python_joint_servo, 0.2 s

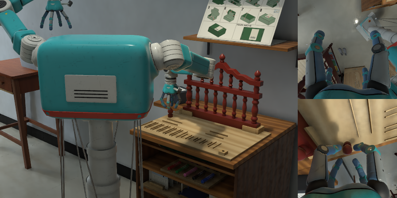R joints 59 41 -63 74 71 -82 -38, 531 -256 73, 0 0 -100, 18 98 0, 42, tips 0 -28 123, 28 0 123, 0 28 123, -28 0 123. L joints 104 70 -65 87 -67 115 -44, 440 312 505, 0 0 -100, 0 -100 0, 126, tips 0 73 123, 73 0 123, 0 -73 123, -73 0 123. Torso joints 499. Base. Camera -1501 -368 746, 95 11 -30, 11 -99 -1
right.servo_j([1.022, 0.722, -1.091, 1.286, 1.246, -1.425, -0.671])
right.gripper.move(0.042)
right.move_thumb(0.000, -0.028, 0.123)
right.move_index(0.028, 0.000, 0.123)
right.move_middle(0.000, 0.028, 0.123)
right.move_ring(-0.028, 0.000, 0.123)
left.servo_j([1.822, 1.229, -1.132, 1.525, -1.169, 1.999, -0.760])
left.gripper.move(0.126)
left.move_thumb(0.000, 0.073, 0.123)
left.move_index(0.073, 0.000, 0.123)
left.move_middle(0.000, -0.073, 0.123)
left.move_ring(-0.073, 0.000, 0.123)
torso.move(0.499)
base.move(0.000, 0.000, 0.000)

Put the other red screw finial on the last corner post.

right.servo_j([1.005, 0.703, -1.099, 1.257, 1.229, -1.398, -0.682])
right.move_middle(0.000, 0.027, 0.122)
right.move_ring(-0.027, 0.000, 0.122)
